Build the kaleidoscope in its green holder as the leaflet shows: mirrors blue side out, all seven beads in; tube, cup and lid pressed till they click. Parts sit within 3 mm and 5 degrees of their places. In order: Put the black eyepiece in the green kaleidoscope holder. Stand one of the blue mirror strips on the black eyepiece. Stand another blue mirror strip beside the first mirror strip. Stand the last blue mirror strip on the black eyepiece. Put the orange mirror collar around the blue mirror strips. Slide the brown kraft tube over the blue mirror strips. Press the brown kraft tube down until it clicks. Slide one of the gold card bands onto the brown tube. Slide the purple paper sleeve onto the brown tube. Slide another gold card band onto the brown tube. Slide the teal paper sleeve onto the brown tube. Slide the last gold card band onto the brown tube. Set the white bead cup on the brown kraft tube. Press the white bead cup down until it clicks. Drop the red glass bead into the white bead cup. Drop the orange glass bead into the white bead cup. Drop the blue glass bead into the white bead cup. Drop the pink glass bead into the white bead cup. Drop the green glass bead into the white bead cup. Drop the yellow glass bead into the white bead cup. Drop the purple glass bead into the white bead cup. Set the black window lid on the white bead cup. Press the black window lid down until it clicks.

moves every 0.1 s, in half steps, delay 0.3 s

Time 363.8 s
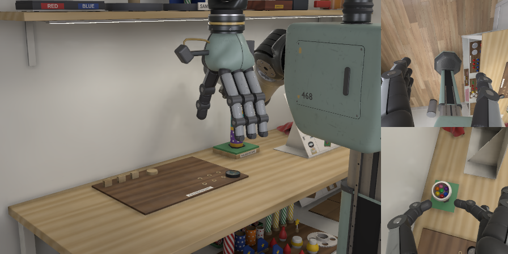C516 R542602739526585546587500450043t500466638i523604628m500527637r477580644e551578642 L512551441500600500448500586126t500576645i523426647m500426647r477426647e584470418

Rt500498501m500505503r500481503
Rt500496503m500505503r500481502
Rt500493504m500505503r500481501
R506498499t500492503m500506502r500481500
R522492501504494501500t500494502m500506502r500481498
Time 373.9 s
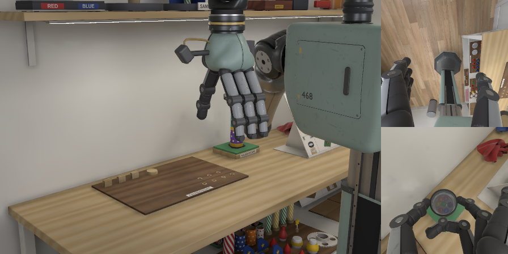C516 R545608746500574568600500501052t500462645i523604628m500532647r477478598e550600625 L512551441500600500448500586126t500576645i523426647m500426647r477426647e584470418

R504504497510500500500
R504504497510500500500
R504504497508500501500
hold
hold
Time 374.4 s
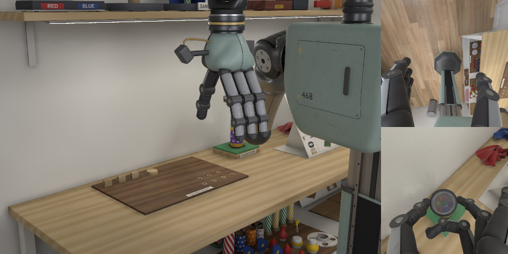C516 R545609746500567574600500501052t500462645i523604628m500532647r477478598e549604621 L512551441500600500448500586126t500576645i523426647m500426647r477426647e584470418

hold
hold
hold
hold
hold
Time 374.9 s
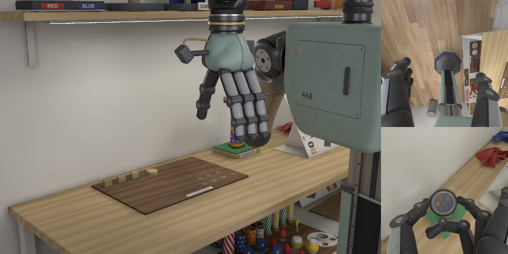C516 R545610746500565576600500501052t500462645i523604628m500532647r477478598e549605619 L512551441500600500448500586126t500576645i523426647m500426647r477426647e584470418

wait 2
Rt500489500m500507501
Rt500488500
Rt500488500m500507501
Rm500505500
Rt500499500m500504499
Rt500502500
Rt500503500m500503499
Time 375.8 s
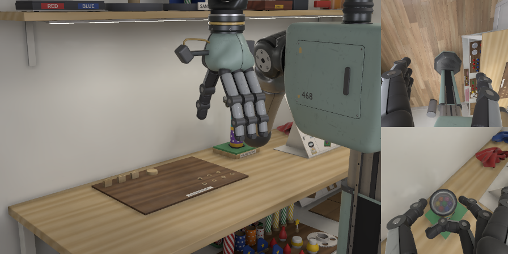C516 R545610746500565576600500501067t500453645i523604628m500538648r477478598e549605619 L512551441500600500448500586126t500576645i523426647m500426647r477426647e584470418

Rm500503499
Rm500503499
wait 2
R503472508
R506448523
R508456555
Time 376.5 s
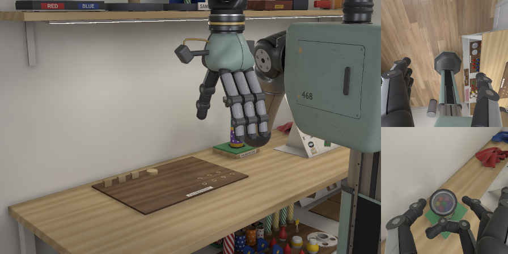C516 R545610746500565576600500501073t500453645i523604628m500544647r477478598e549605619 L512551441500600500448500586126t500576645i523426647m500426647r477426647e584470418

R511476585502500500500
R511494595
R507506588
R504534554
R503562520
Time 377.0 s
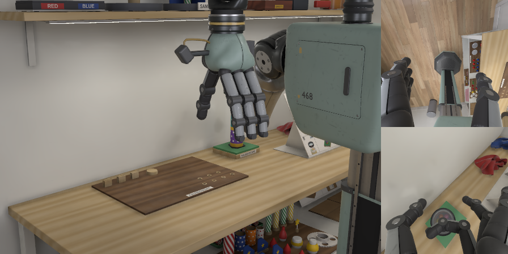C516 R546602757500565576600500501073t500453645i523604628m500544647r477478598e548595629 L512551441500600500448500586126t500576645i523426647m500426647r477426647e584470418

R504572501
R504562497
R504544497
R502528500
R502512500
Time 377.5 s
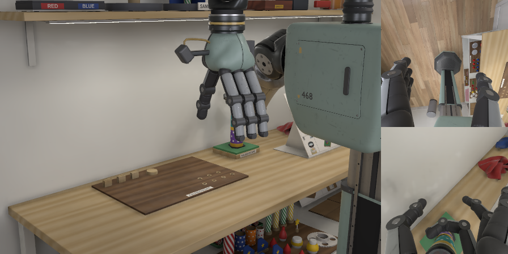C516 R547613770500565576600500501073t500453645i523604628m500544647r477478598e547587636 L512551441500600500448500586126t500576645i523426647m500426647r477426647e584470418

hold
hold
hold
hold
hold
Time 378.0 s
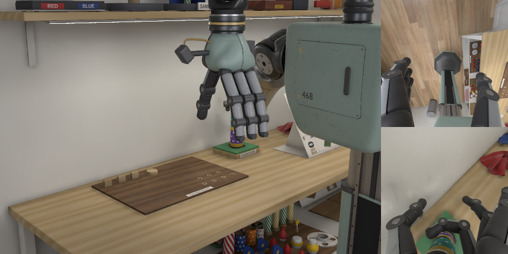C516 R547620770500565576600500501073t500453645i523604628m500544647r477478598e547587636 L512551441500600500448500586126t500576645i523426647m500426647r477426647e584470418

R504514499
R504526499e507508495
R504534499e509508495
R506542501504502497500
R506542501505502493500
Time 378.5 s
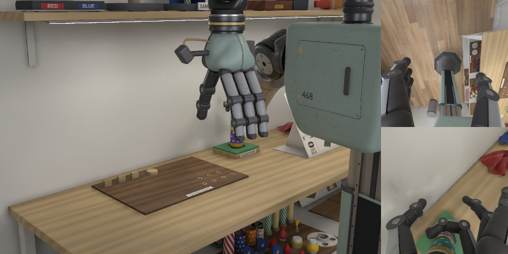C516 R547620770499565576600500501073t500453645i523604628m500544647r477478598e547587636 L512551441500600500448500586126t500576645i523426647m500426647r477426647e584470418

R506544501
R503542504509500507500
R500542502510502515500
R505538503
R507534503512502500500
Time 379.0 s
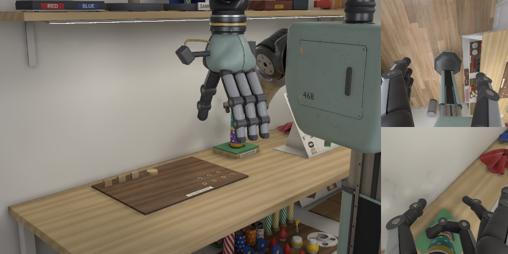C516 R547621769501568573600498501073t500453645i523604628m500544647r477478598e548585638 L512551441500600500448500586126t500576645i523426647m500426647r477426647e584470418

R507526503514502496500
R507516503514502496500
R505504503
R504496501512500498500
R504496501
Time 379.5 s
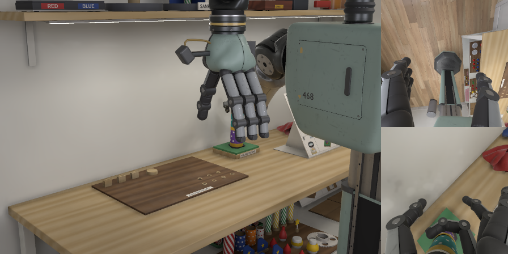C516 R546621769499568573600501501073t500453645i523604628m500544647r477478598e548585638 L512551441500600500448500586126t500576645i523426647m500426647r477426647e584470418

R504498499
hold
hold
hold
hold
